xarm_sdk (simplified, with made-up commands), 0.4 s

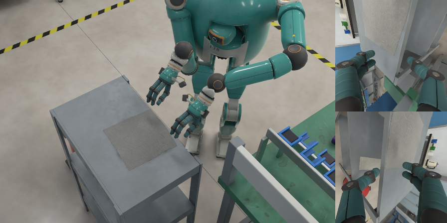R 491 -253 943, 63 -38 -68, 59 -33 73, 50, tips 0 -34 145, 12 33 146, -12 33 146. L 633 -126 942, 56 -45 -69, -54 44 -72, 71, tips 0 45 146, 12 -43 147, -12 -43 147. Camera 1505 -39 2152, -62 -10 -78, -17 99 1
right.set_servo_cartesian([491.5, -253.2, 942.8, 132.8, 0.7, 59.7])
right.set_gripper_position(336)
right.move_thumb(0.0, -34.1, 145.5)
right.move_index(11.5, 32.9, 146.4)
right.move_middle(-11.5, 33.0, 146.5)
left.set_servo_cartesian([633.2, -125.8, 942.4, -133.8, 0.2, -129.1])
left.set_gripper_position(481)
left.move_thumb(0.0, 45.0, 145.7)
left.move_index(11.5, -43.4, 146.9)
left.move_middle(-11.5, -43.5, 146.9)

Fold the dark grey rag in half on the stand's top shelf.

right.set_servo_cartesian([497.5, -258.9, 929.2, 133.8, 0.6, 59.6])
right.set_gripper_position(339)
right.move_thumb(0.0, -34.4, 145.4)
right.move_index(11.5, 33.3, 146.3)
right.move_middle(-11.5, 33.1, 146.4)
left.set_servo_cartesian([636.2, -132.2, 928.0, -134.2, 0.4, -129.1])
left.set_gripper_position(504)
left.move_thumb(0.0, 46.1, 145.5)
left.move_index(11.5, -44.3, 146.7)
left.move_middle(-11.5, -44.6, 146.6)
